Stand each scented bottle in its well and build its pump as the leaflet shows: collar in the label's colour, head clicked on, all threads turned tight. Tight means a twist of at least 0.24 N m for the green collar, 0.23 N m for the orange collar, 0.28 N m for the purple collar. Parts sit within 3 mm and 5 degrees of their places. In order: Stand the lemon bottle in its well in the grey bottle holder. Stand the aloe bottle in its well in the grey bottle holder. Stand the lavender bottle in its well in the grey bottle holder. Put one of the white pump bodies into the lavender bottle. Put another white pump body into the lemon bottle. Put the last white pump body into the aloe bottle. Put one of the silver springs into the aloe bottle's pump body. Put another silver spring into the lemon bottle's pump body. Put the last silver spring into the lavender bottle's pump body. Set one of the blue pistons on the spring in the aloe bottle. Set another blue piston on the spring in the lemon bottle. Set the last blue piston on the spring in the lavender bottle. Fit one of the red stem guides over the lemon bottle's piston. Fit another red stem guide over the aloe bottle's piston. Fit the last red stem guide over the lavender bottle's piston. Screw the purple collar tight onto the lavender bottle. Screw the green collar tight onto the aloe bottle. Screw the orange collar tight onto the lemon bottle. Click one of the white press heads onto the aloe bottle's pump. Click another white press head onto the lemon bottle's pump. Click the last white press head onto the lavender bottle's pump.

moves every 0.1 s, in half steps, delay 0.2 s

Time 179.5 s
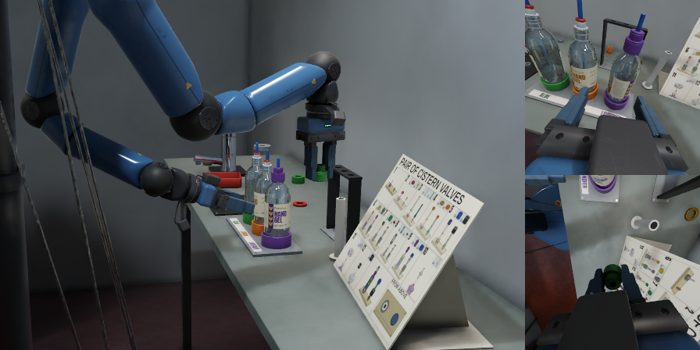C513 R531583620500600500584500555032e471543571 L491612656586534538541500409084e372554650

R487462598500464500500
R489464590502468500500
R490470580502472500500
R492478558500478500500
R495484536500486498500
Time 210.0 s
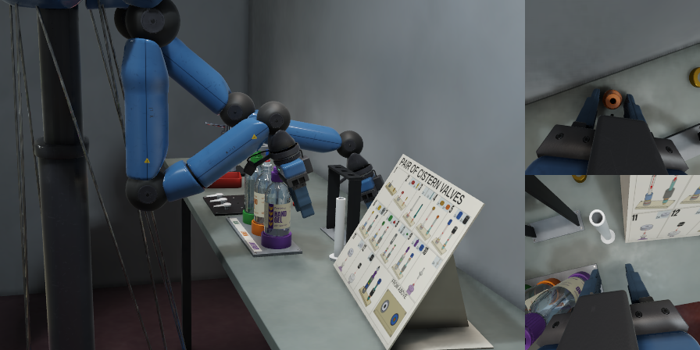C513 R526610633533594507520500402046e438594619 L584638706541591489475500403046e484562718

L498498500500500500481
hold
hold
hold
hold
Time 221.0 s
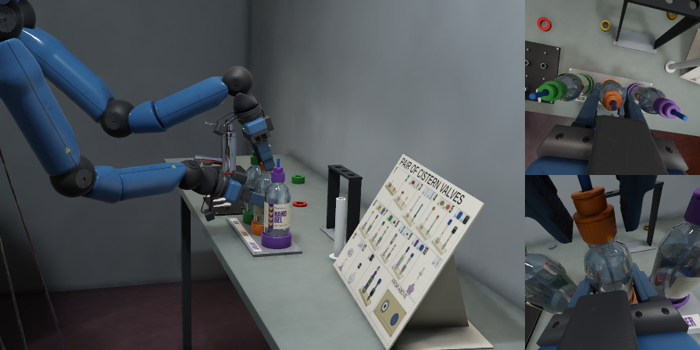C513 R508618684591534524525500403062e398586615 L504595683528596508526500403046e412563686

L498502500492500533500
L498500500493500529500
L498498500493494521500
L498498500495462511500
L498498500499426504500
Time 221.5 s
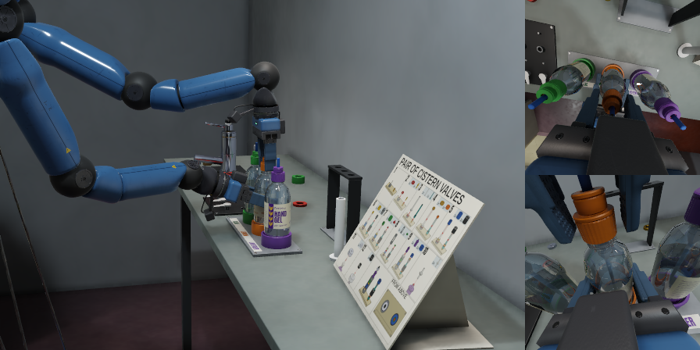C513 R508618684591534524525500403062e398586615 L504595683501600501528500404046e424544687

L498500500500410500500
L500500500500408498500
L500500500500408498500
L500498500500408500500
L500500500500406500500
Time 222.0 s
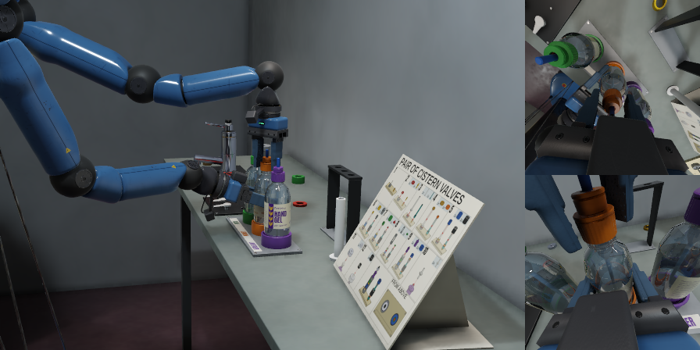C513 R508618684591534524525500403062e398586615 L504595683500600500588500453046e424543688

L500500500500406500500
L500500500500408500500
L500498500500408498500
L500498500500406498500
L500500500500408500500
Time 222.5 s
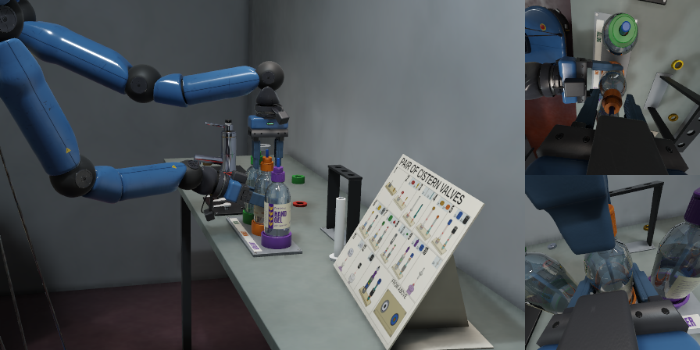C513 R508618684591534524525500403062e398586615 L504595683500600500592500539046e424543688

L500500500500408500500
L500500500500414500500
L500500500500446500500
hold
hold
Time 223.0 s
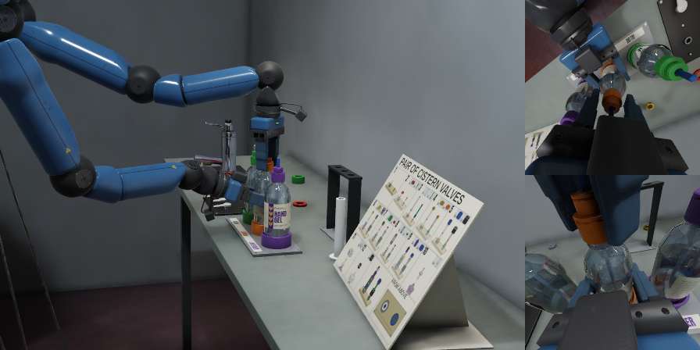C513 R508618684591534524525500403062e398586615 L504595683500600500540500592046e425543688

hold
L500500500500500500480
hold
hold
hold
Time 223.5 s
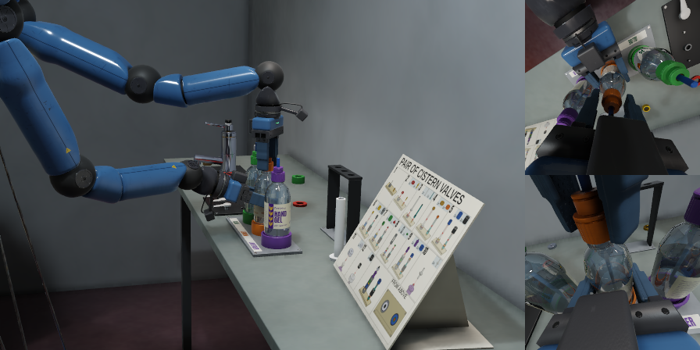C513 R508618684591534524525500403062e398586615 L504596683500600500539500592046e425543688

hold
hold
hold
hold
hold
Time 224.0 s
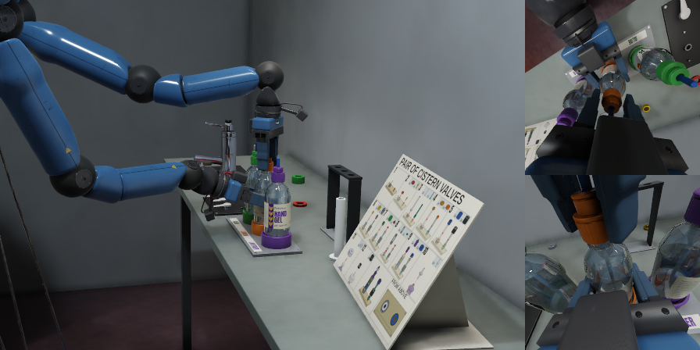C513 R508618684591534524526500403062e398586615 L504595683500600500539500592033e425543688

hold
L498500500500510500493
L498502500500530500500
L500502500500554500504
L500502500500580500500
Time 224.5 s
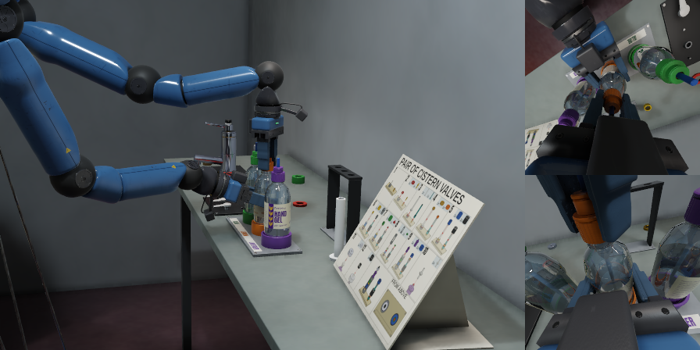C513 R508618684591534524525499403062e398586615 L504596683500600500548500587033e424543688

L500502500500596500500
L500502500500602500500
L500502500500604500500
L500502500500602500500
L500502500500602500500
